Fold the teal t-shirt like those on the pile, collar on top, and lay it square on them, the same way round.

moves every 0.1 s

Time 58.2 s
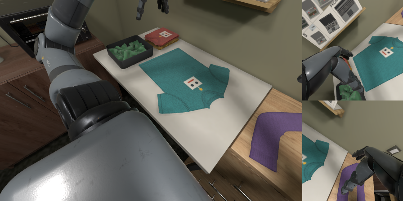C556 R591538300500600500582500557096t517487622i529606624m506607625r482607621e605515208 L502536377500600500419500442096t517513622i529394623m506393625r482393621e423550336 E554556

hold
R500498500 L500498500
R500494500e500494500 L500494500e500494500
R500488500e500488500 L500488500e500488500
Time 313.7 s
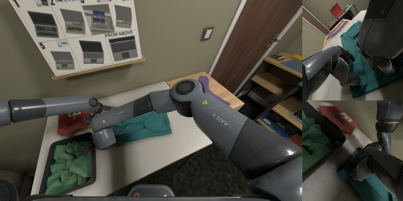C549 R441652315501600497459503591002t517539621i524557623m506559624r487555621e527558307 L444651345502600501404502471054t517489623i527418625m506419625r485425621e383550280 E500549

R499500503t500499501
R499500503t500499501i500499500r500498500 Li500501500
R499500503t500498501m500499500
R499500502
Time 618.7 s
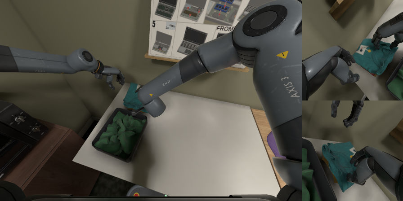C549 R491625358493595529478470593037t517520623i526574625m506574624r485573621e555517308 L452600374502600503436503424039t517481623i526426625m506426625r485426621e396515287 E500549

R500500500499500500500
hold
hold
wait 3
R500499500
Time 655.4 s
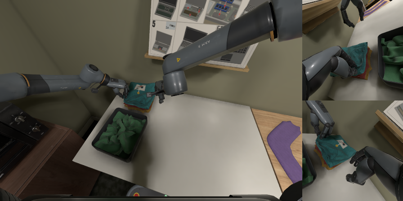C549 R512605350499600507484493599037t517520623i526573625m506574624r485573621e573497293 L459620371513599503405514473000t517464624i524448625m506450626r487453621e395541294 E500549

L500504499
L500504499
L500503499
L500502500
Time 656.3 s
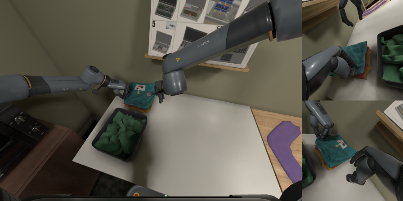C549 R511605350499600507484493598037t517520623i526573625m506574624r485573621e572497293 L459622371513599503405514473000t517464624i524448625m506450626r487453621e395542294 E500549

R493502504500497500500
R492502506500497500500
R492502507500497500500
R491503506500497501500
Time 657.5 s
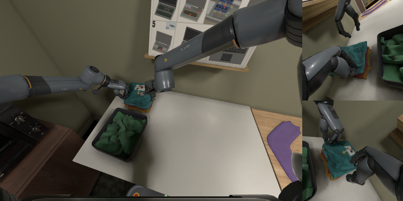C549 R500612359498600506468493595037t517520623i526573625m506574624r485573621e564503300 L459622371513599503405514473000t517464624i524448625m506450626r487453621e395542294 E500549

R492508506500496500500
R492507506500496500500
R493508505500497500500
R494509504501498501500
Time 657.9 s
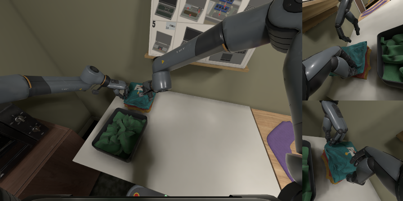C549 R496616361498600506463494593037t517520623i526573625m506574624r485573621e561507303 L459622371513599503405514473000t517464624i524448625m506450626r487453621e395542294 E500549

R495509504
R495509504500499500500
R496508503
R497508502500499500500
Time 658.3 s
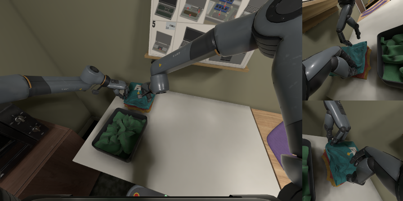C549 R495619363497600506462493592037t517520623i526573625m506574624r485573621e559511305 L459622371513599503405514473000t517464624i524448625m506450626r487453621e395542294 E500549

R497507502
R498505502500499500500
R499503501
hold
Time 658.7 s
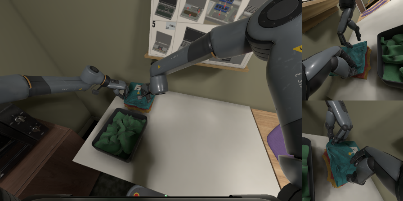C549 R494622364497600506461493592037t517520623i526573625m506574624r485573621e558513306 L459622371513599503405514473000t517464624i524448625m506450626r487453621e395542294 E500549

hold
hold
R500501499
R500503499
R499505499
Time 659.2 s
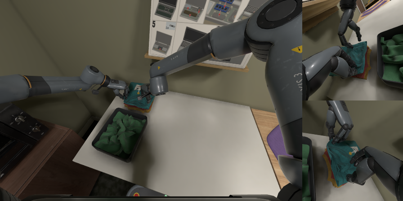C549 R494623363497600506461493592037t517520623i526573625m506574624r485573621e558513306 L459622371513599503405514473000t517464624i524448625m506450626r487453621e395542294 E500549

R499505500
R500506500
R500506500
R499506500
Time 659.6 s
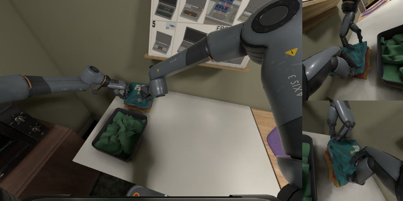C549 R493625363497600506461493592037t517520623i526573625m506574624r485573621e558515307 L459622371513599503405514473000t517464624i524448625m506450626r487453621e395542294 E500549

R499506500
R500505500
R500503500
R500502499
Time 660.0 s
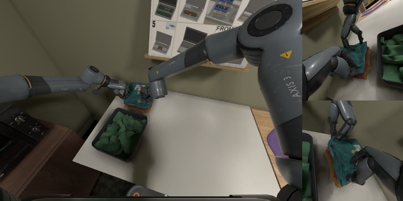C549 R493627363497600506461493592037t517520623i526573625m506574624r485573621e557517308 L459622371513599503405514473000t517464624i524448625m506450626r487453621e395542294 E500549

hold
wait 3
Rt500505500i500495500m500495500r500495500
hold
Ri500495500m500495500r500495500
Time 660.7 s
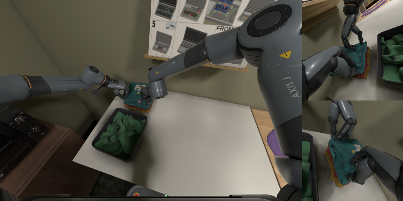C549 R493627363497600506461493592030t517524623i526570625m506570624r485570621e557517308 L459622371513599503405514473000t517464624i524448625m506450626r487453621e395542294 E500549

Rt500503500i500495500m500495500r500495500
Rt500503500i500495500m500495500r500495500
Ri500495500m500495500r500494500
Rt500503500i500495500m500495500r500494500
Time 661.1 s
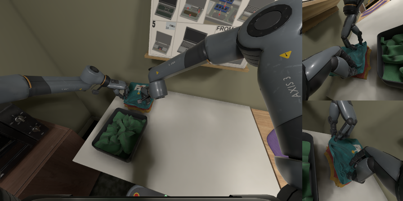C549 R493627363497600506461493592022t517526623i525565625m506565624r486565621e557517308 L459622371513599503405514473000t517464624i524448625m506450626r487453621e395542294 E500549

Rt500503500i500495500m500495500r501494500
Rt500504500i500495500m500495500r501494500
Rt500504500i500495500m500495500r501494500
Rt500504500i499495500m500495500r501494500
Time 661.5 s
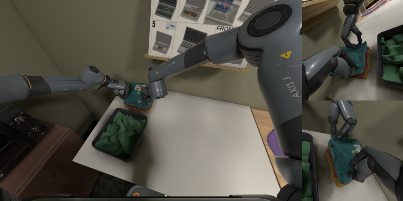C549 R493627363497600506461493592011t517531623i524558625m506558625r487557621e557517308 L459622371513599503405514473000t517464624i524448625m506450626r487453621e395542294 E500549

Rt500504500i499494500m500495500r501494500
Rt500504500i499494500m500495500r501494499
Rt500504500i499494499m500495500r500495499
Rt500504500i499494499m500494500
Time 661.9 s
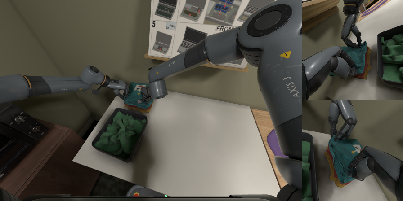C549 R493627363497600506461493592002t517534623i524553625m506553625r487550621e557517308 L459622371513599503405514473000t517464624i524448625m506450626r487453621e395542294 E500549

Rt500505500r500498500
Rt500506500
Rt500503499i500499499
Rt502517494i499491496m500493496
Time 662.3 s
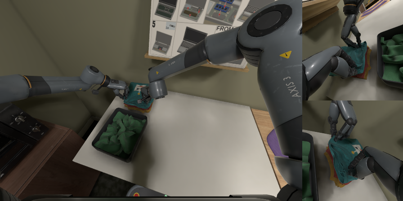C549 R493627363497600506461493592000t517535624i524551625m506551626r487548621e557517308 L459622371513599503405514473000t517464624i524448625m506450626r487453621e395542294 E500549

Rt504530487i499483492m500489494
Rt505538481i498477489m500486492
hold
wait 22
R500499500
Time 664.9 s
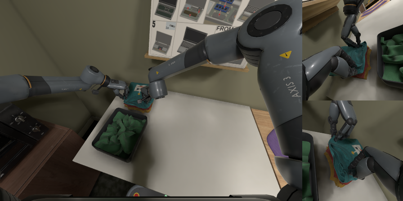C549 R493627363497600506461493592000t516537624i524549624m506550626r487547621e557517308 L459622371513599503405514473000t517464624i524448625m506450626r487453621e395542294 E500549

R501497499
R501495499
R501495498
R500494498
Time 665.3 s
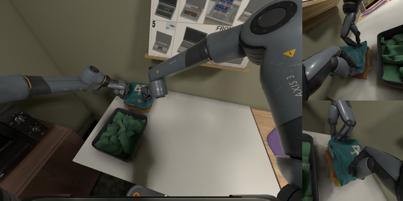C549 R493626363497600506461493592000t516537624i524549624m506550626r487547621e558515307 L459622371513599503405514473000t517464624i524448625m506450626r487453621e395542294 E500549

R500494498
R501494498
R501495498
R501496499
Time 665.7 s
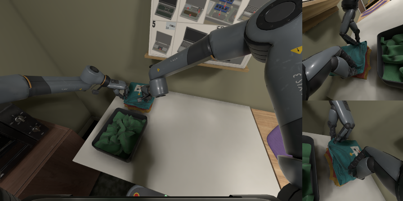C549 R493624362497600506461493592000t516537624i524549624m506550626r487547621e559514306 L459622371513599503405514473000t517464624i524448625m506450626r487453621e395542294 E500549

R500497499
R500498499
hold
hold
hold
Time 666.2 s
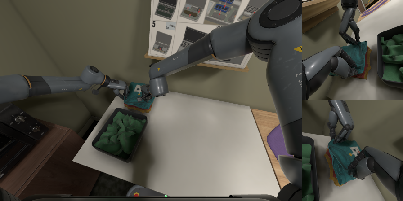C549 R493623362497600506461493592000t516537624i524549624m506550626r487547621e559513306 L459622371513599503405514473000t517464624i524448625m506450626r487453621e395542294 E500549

R500500498
R500500497 L500500499
R500499496
R501499495
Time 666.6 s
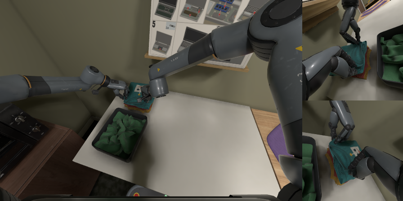C549 R493622360497600506461493592000t516537624i524549624m506550626r487547621e559513306 L459622370513599503405514473000t517464624i524448625m506450626r487453621e395542294 E500549

R501500495 L501500499
R500500495
R500500495
R500500496
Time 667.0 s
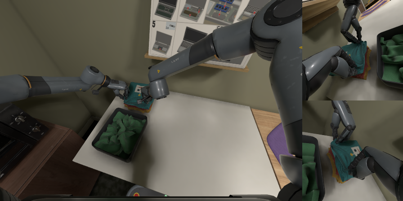C549 R494622358497600506461493592000t516537624i524549624m506550626r487547621e560512306 L460622370513599503405514473000t517464624i524448625m506450626r487453621e395542294 E500549

R500500496 L501500499
R500501496
R501502496
R501504497
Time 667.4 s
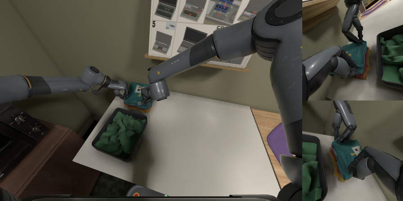C549 R494623357497600506461493592000t516537624i524549624m506550626r487547621e560512306 L460622370513599503405514473000t517464624i524448625m506450626r487453621e395542294 E500549

R500504498 L501500499
R500504498
R500504498
R500504499
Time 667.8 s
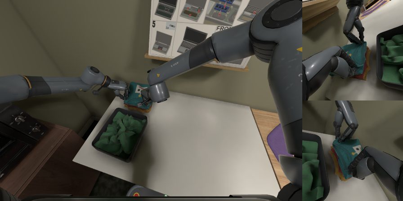C549 R494625356497600506461493592000t516537624i524549624m506550626r487547621e560514306 L460622370513599503405514473000t517464624i524448625m506450626r487453621e395542294 E500549

hold
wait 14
R500501500t506534484i499482491m500489494r500502500 L501501500t505464482i498521490m500511493r500498500
R500502500t503517492i500496497m500501497r499509501 L500503500t502482492i500505497m500499497r499492501
R501502499t501494499i501514501m500514500r498519501 Lt500504498i501488499m500484500r498482501
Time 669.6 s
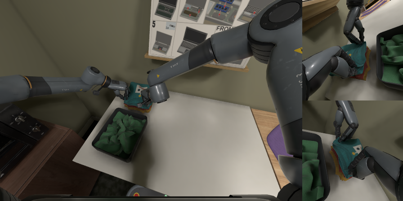C549 R494626356497600506461493592000t516537624i524549625m506550626r487549621e560514307 L460623370513599503405514473000t517464624i524447625m506449626r487452621e395542294 E500549

Rt501484500i502520501m500519500r498520500 L499500500t500515499i502481499m500482500r498480500
R501500498t501481501i502519500m500516499r499513500 L499499499t500519501i502481499m500485499
Rt500487501i501513499m500511499r499508499 L499499499t500514501i501489500m500490499r499491499
R500499498t500496500i500505499 L499499499t500505500i500497500m500496499
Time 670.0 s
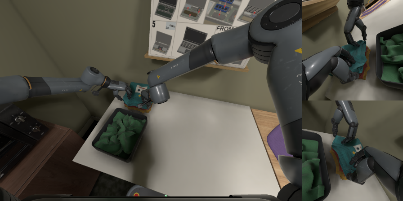C549 R494626356497600506461493592033t517522623i526571625m506570624r485570621e560514307 L460623370513599503405514473034t517478623i526427624m506430624r485430621e395542294 E500549

R500499498m500502501 L498499499m500498500r500497500
Rr500501500 Lt500499500i500501500
R501499498 L498500500
hold
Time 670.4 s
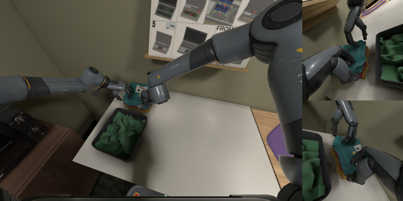C549 R494626355497600506461493592035t517521623i526572624m506572625r485572621e561514306 L459623369513599503405514473035t517479623i526428624m506428624r485428621e394542293 E500549

R501500498 L499499499
L499499499
R500500499
R500499499 L499500500
